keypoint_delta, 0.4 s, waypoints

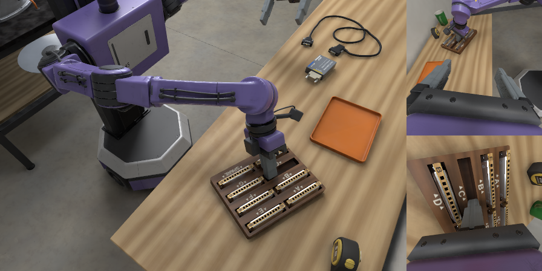R 150 609 336, 23 88 -41, 44 -47 -77, 0. L 204 419 715, -35 51 -79, -77 31 55, 94. Camera 638, -2 80 60, 100 3 0

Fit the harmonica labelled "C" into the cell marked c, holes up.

R469500527499503502503499496 L500500500
